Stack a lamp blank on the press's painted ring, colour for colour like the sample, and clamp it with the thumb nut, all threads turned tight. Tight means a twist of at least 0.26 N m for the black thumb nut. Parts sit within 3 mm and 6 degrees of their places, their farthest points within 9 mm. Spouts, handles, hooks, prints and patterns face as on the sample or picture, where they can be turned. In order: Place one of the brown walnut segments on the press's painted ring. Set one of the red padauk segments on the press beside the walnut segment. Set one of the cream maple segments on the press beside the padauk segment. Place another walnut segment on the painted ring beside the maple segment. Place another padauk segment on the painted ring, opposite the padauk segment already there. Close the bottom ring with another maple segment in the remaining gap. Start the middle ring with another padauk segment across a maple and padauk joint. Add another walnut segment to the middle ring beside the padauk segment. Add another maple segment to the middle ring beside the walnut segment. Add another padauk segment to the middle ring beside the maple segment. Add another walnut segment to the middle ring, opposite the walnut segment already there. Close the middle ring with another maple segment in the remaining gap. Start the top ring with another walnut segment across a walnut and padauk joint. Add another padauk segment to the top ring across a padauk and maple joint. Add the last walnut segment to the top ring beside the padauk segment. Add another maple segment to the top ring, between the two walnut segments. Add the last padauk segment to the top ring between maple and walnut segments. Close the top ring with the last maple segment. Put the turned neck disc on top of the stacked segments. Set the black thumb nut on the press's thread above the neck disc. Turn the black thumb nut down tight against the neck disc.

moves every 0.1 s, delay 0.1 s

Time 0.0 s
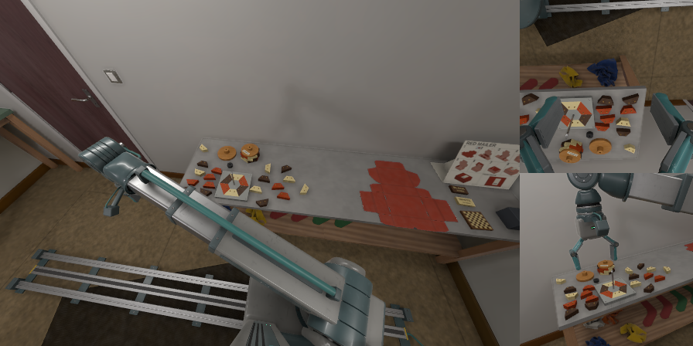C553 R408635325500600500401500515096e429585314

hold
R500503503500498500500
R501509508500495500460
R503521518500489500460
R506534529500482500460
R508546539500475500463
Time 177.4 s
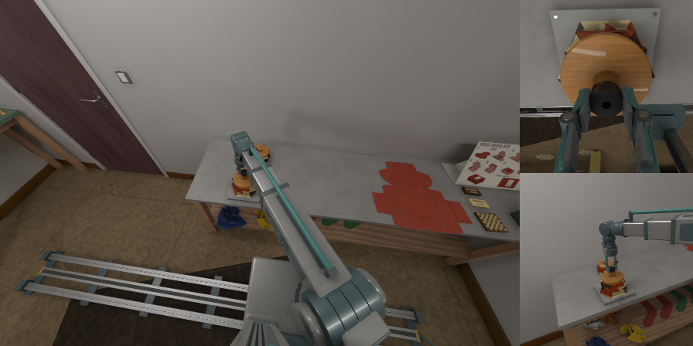C554 R476688393500600500599500487035e486630370

R500500500500538501500
R500500500500553501500
R500500500500563501500
R500500500500568501500
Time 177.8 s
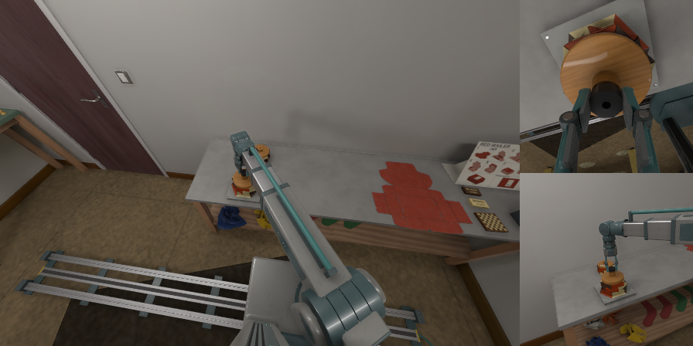C554 R476688393500600500580500441035e486630370

R500500500500569500500
R500500500500570500500
R500500500500570500500
R500500500501570500500
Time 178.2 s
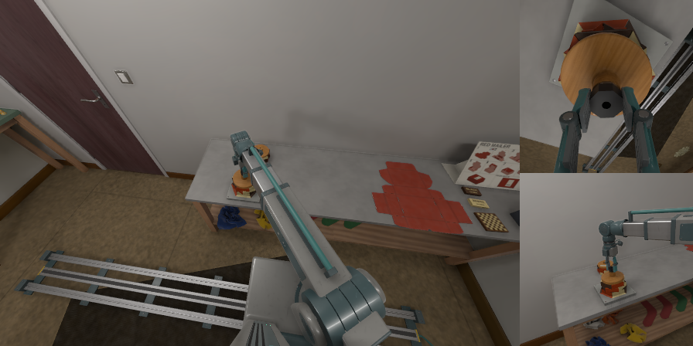C554 R476688393500600500516500401035e486630371

R500500500501570500500
R500500500501570500500
R500500500501570500500
R500500500501570500500
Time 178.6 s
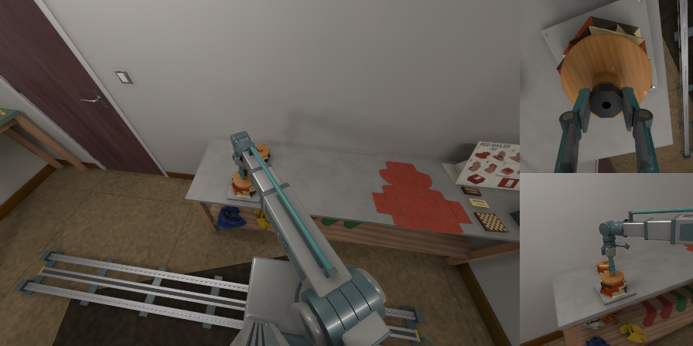C554 R476688393500600500442500418035e486630371

R500500500500566500500
R500500500500559500500
R500500500500544500500
R500500500500527500500
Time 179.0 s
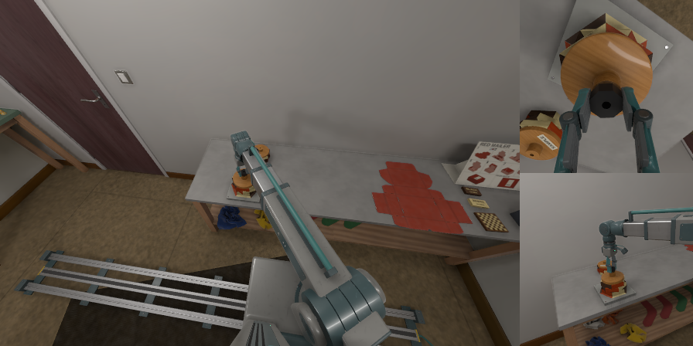C554 R476688393500600500404500472035e486630371

hold
hold
hold
hold
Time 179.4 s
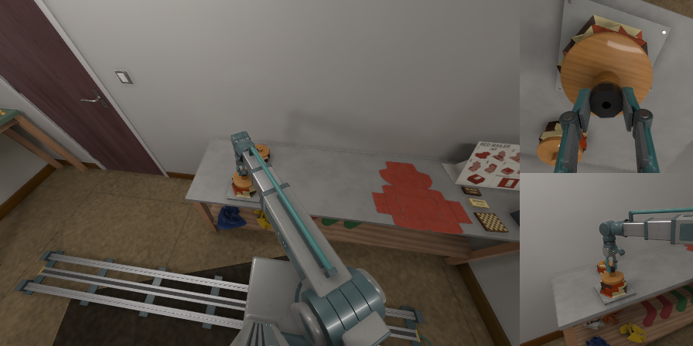C554 R476688393500600500401500483035e486630371

R500500500500512499500
R500500500500526499500
R500500500500542499500
R500500500500553499500
R500500500500559499500
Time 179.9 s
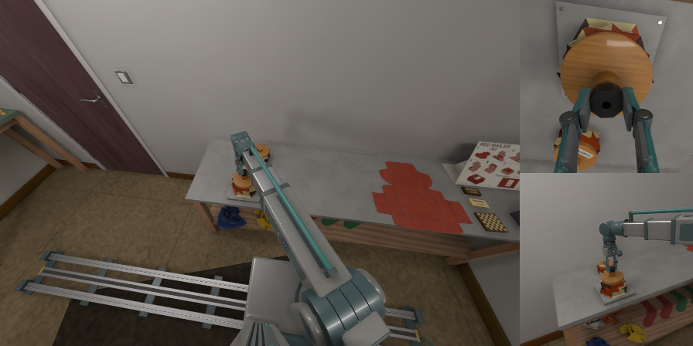C554 R476688393500600500401500512035e486630370

R500500500500560499500
R500500500500555499500
R500500500500547499500
R500500500500532499500
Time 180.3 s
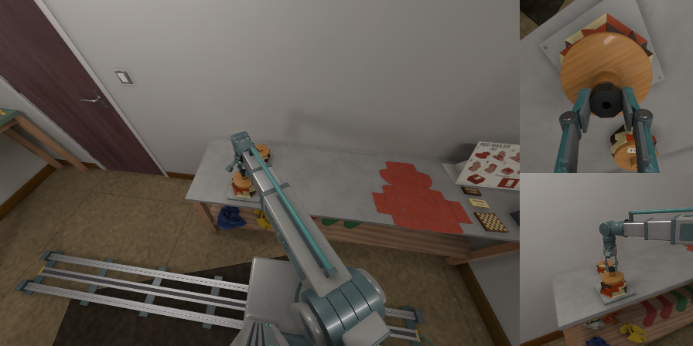C554 R476688393500600500428500569035e486630370

hold
hold
hold
hold
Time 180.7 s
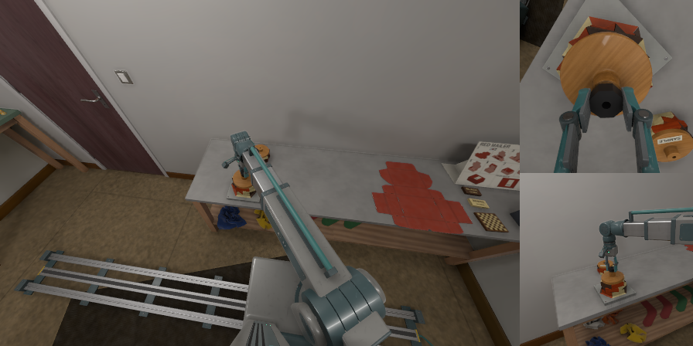C554 R476688393500600500444500583035e486630370

hold
R500500500500513500500
R500500500500526500500
R500500500499542500500
R500500500499552500500
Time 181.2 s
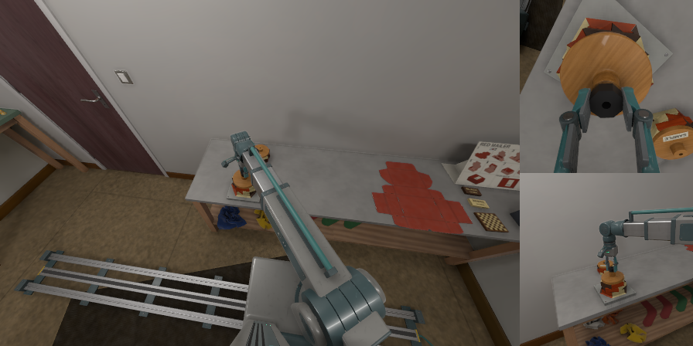C554 R476688393500600500458500591035e486630370

R500500500499559500500
R500500500499561500500
R500500500499556500500
R500500500499547500500
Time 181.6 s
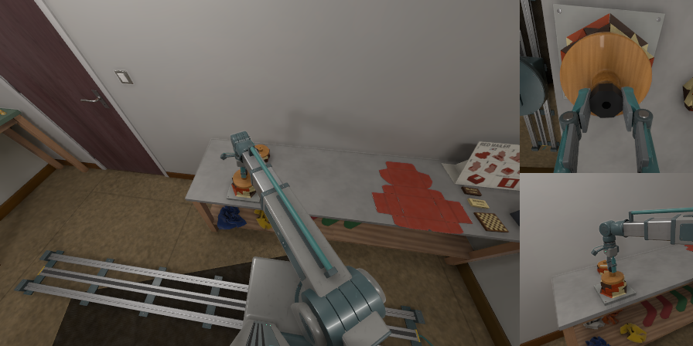C554 R476688393500600501520499598035e486630370

R500500500499531500500
R500500500499517500500
hold
hold
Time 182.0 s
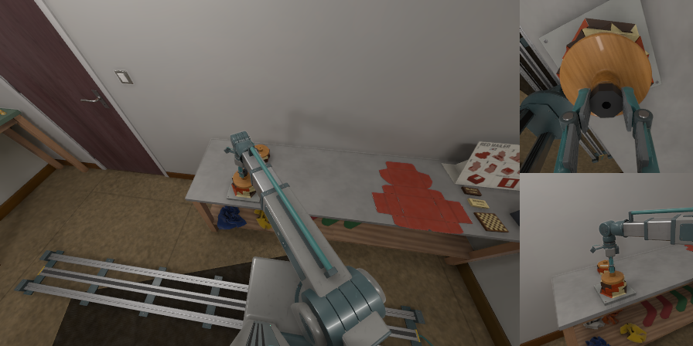C554 R476688393500600501552499585035e486631370

hold
hold
R500500500499500500511
hold
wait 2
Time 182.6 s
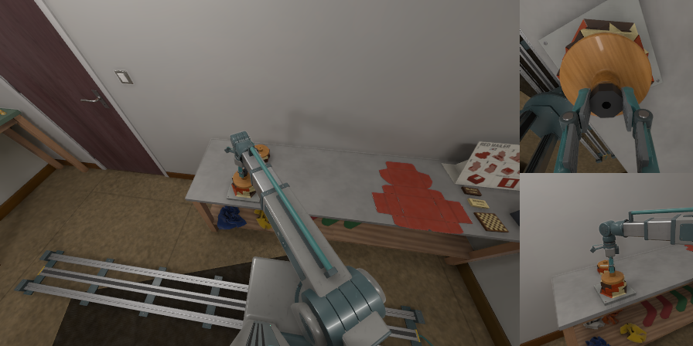C554 R476688393500600500553500585039e486631370

hold
hold
R500500500500491500500
R500500500500477500500
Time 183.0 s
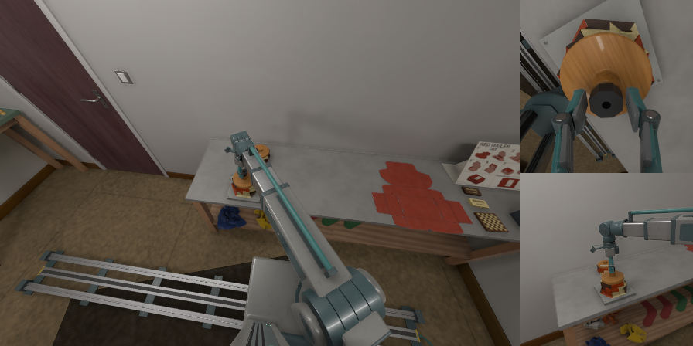C554 R476688393500600500551500586046e486630371

R500500500500458500500
R500500500500441500500
R500500500500430500500
R500500500500425500500
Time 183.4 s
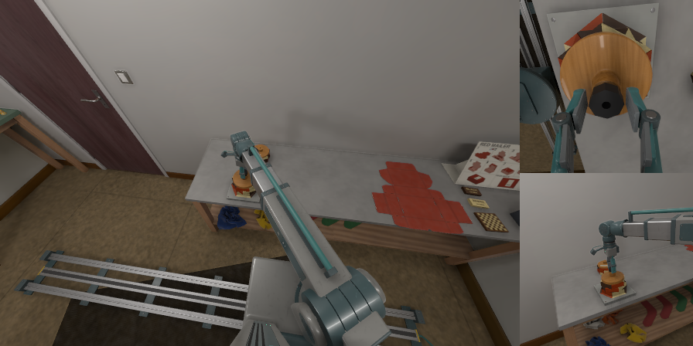C554 R476688393500600500499500600046e486630371

R500500500500423500500
R500500500500423500500
R500500500500422500500
R500500500500422500500
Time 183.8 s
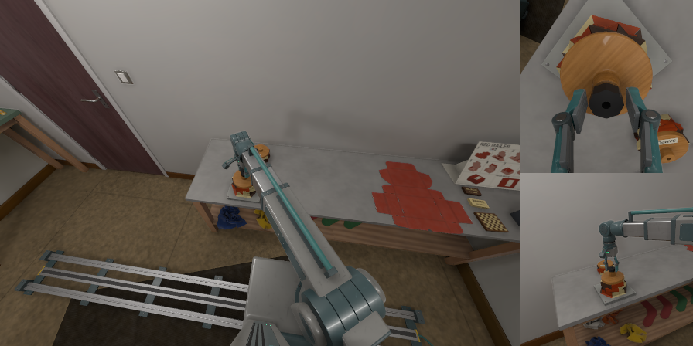C554 R476688393500600500424500565046e486630370

R500500500500422500500
R500500500500422500500
R500500500500422500500
R500500500500422500500
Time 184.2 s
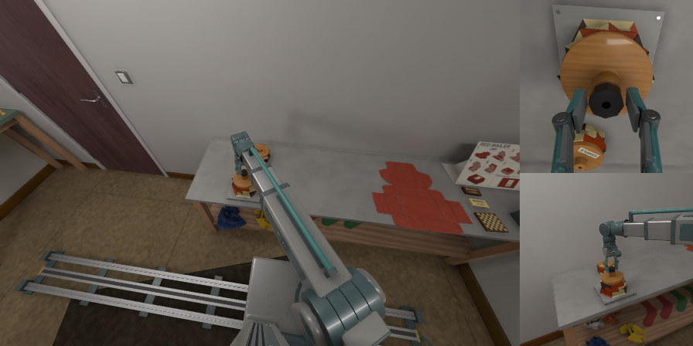C554 R476688393500600500401500483046e486630370

R500500500500427500500
R500500500500435500500
R500500500500451500460
R500500500500471500460
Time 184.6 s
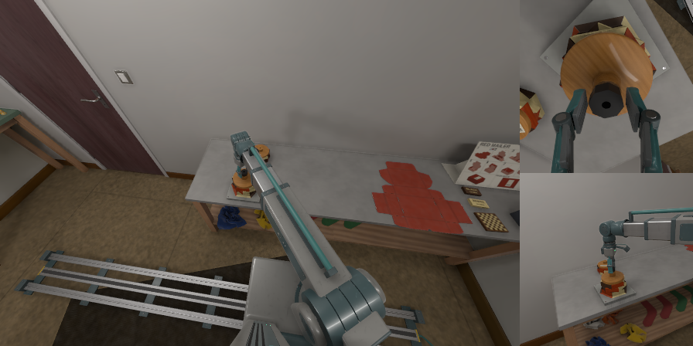C554 R476688393500600500439500421046e486630370

R500500500500487499460
hold
R500500500500499500464
hold
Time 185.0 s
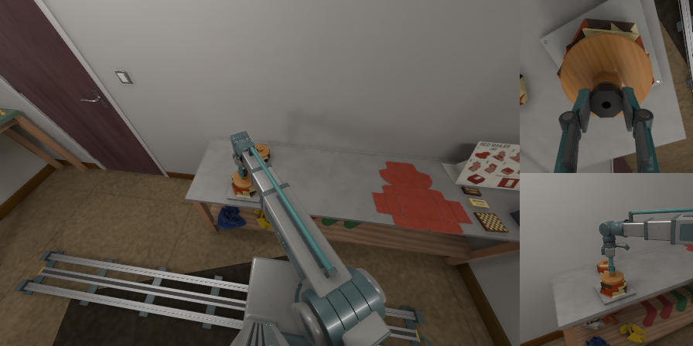C554 R476688393500600500448500414035e486630370

R500500500500500500500
hold
R500500500500507500500
R500500500500519500500
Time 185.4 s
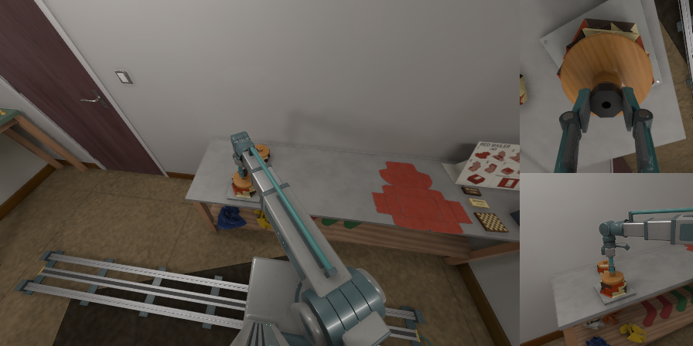C554 R476688393500600500447500415035e486630370

R500500500500534500500
R500500500500547500500
R500500500500556500500
R500500500500560500500
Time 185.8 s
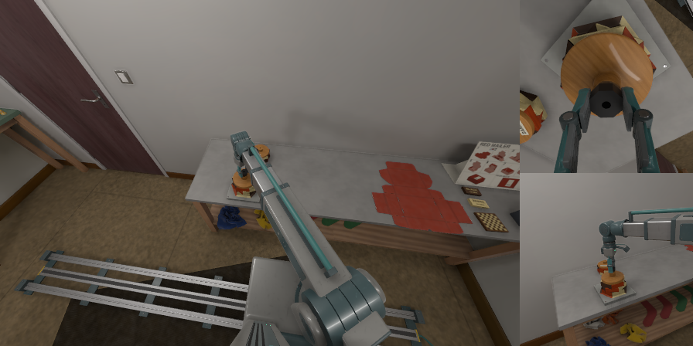C554 R476688393500600500416500446035e486630370

R500500500500558500500
R500500500500552500500
R500500500500540500500
R500500500500525500500
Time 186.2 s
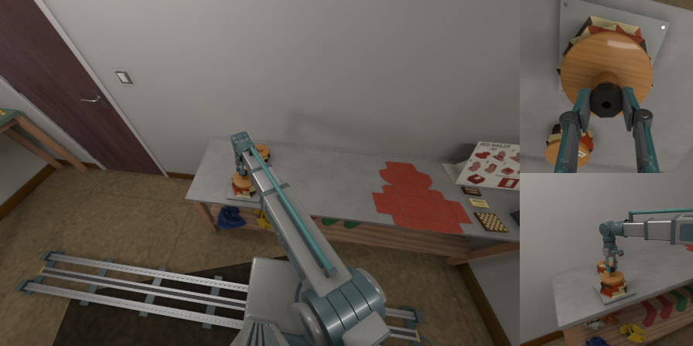C554 R476688393500600500400500501035e486631370

hold
hold
hold
hold
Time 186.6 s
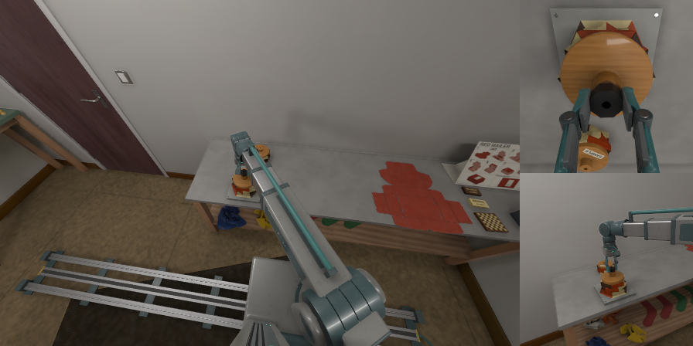C554 R476688393500600500401500511035e486631370

R500500500500515500500
R500500500500529500500
R500500500500541500500
R500500500500543500500
R500500500500533500500
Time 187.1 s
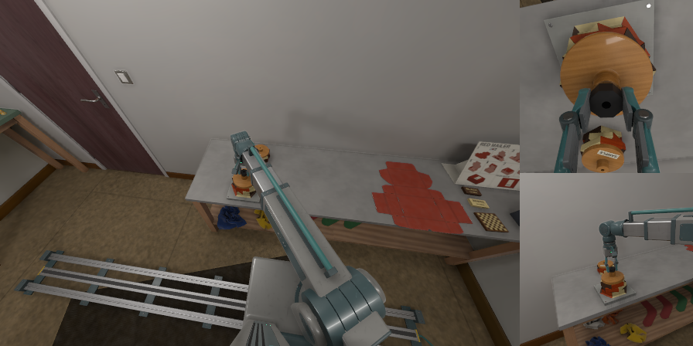C554 R476688393500600500408500538035e486631370

R500500500500520500500
hold
hold
hold
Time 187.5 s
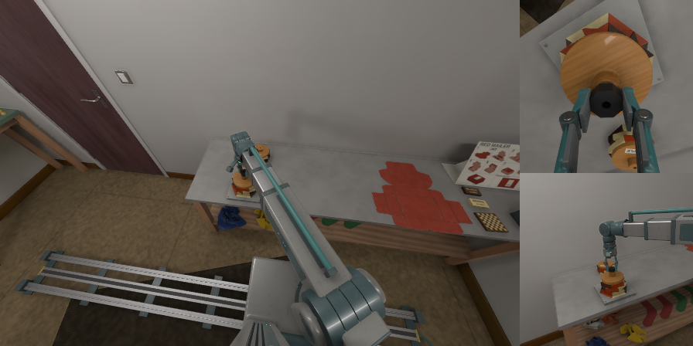C554 R476688393500600500417500556035e486631370

hold
R500500500500503500515
hold
hold
hold
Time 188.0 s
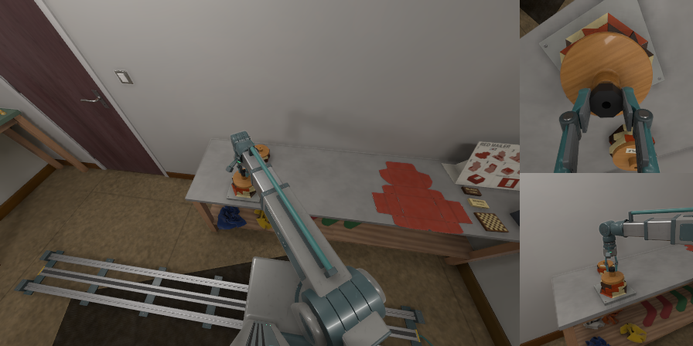C554 R476688393500600500418500557041e486631370

hold
hold
R500497500
R500491500
